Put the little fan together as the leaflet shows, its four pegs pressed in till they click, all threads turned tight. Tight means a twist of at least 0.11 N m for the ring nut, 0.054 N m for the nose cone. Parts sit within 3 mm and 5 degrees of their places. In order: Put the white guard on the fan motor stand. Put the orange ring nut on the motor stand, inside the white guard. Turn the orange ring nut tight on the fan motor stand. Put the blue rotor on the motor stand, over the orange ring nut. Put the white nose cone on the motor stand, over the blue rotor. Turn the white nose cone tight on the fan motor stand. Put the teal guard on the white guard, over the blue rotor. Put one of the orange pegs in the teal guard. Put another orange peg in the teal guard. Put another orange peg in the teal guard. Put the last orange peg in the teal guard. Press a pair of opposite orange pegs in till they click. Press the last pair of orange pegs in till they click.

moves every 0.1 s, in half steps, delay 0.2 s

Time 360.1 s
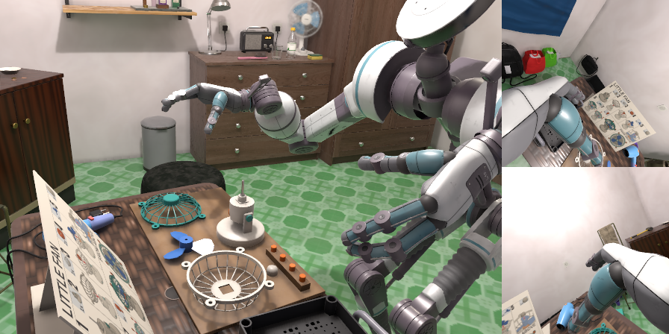C524 R462587525447539425416466542119t521486652i530630654m506630655e558638641 L543568381422543545527459587119t521513652i530370654m506370654e668619359

hold
B497498500
B491493501
B481486501
B471479502
B462473502
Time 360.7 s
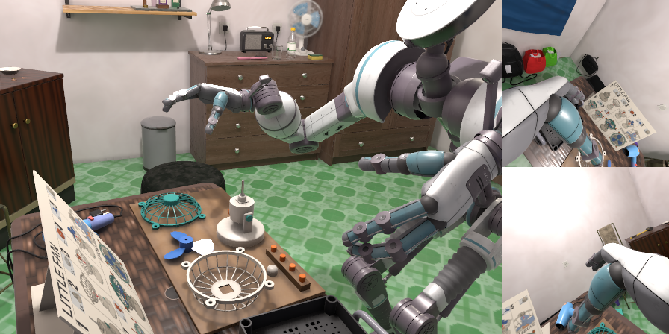C524 R464587528447540425416467542119t521486652i530630654m506630655e559638644 L545569383422543545527458587119t521513652i530370654m506370654e670619363

B456469503
B452466504
B450464504
B450463504
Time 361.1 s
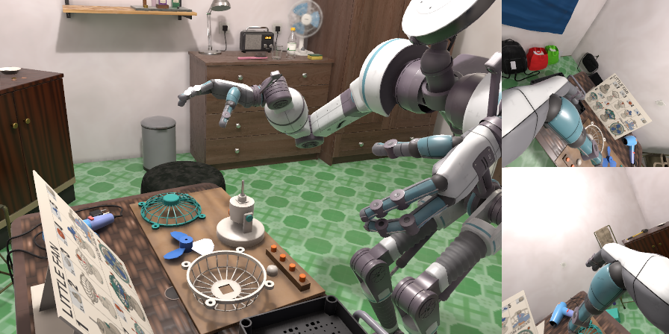C524 R474587546448540425415466541119t521486652i530630654m506630655e568638662 L556568402421543544527459587119t521513652i530370654m506370654e681619382

B451465503
B455468503
B461472502
B469477502
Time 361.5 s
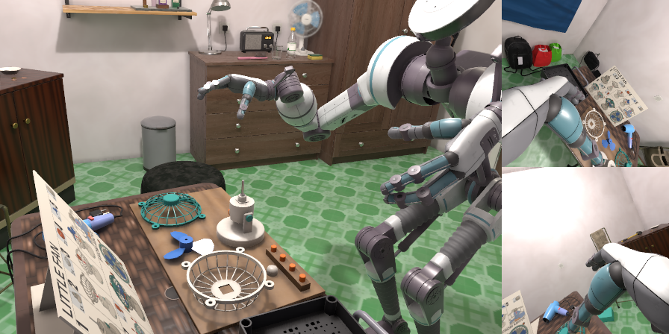C524 R485587566448539424415467541119t521486652i530630654m506630655e578638683 L569568423421543543526459587119t521513652i530370654m506370654e694619404

B477484502
B487491501
hold
hold
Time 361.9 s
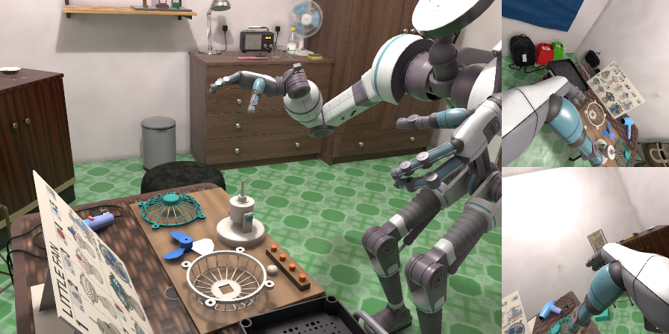C524 R491586577449539424415467540119t521486652i530630654m506630655e584638694 L576568434420543543525459588119t521514652i530370654m506370654e701619416

hold
hold
hold
hold
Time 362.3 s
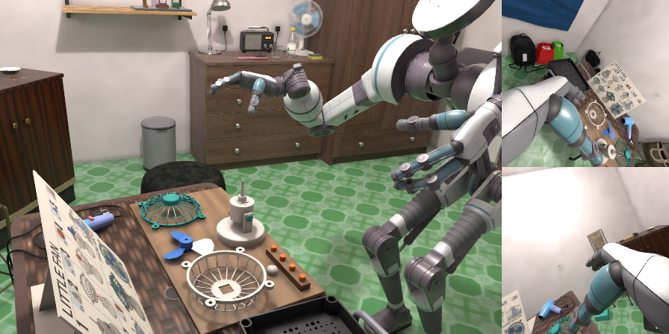C524 R491587576449539424415467540119t521486652i530630654m506630655e583638694 L575568433421543543525459588119t521514652i530370654m506370654e700619415

hold
hold
hold
Ri501500500
